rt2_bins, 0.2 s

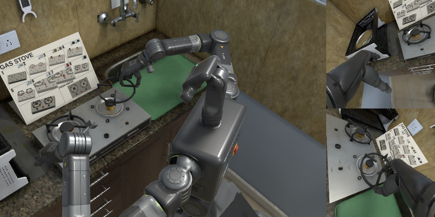R 457 -234 1009, 3 1 -100, 89 46 3, 31, tips 15 15 124, 14 77 125, 6 45 62, -10 43 56, -22 41 51. L 395 308 1111, 0 0 -100, -100 0 0, 96, tips 15 12 123, 21 -106 124, 4 -106 125, -13 -107 122, -28 -104 102. Base. Camera -129 724 2039, 27 -63 -72, -89 -45 6

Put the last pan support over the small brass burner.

0 132 153 121 128 128 123 212 128 128 128 128 128 128 128 128 128 128 128 128 128 128 128 128 128 128 128 128 128 0 128 128 128 128 128 128 128 128 128 128 128 128 128 128 128 128 128 128
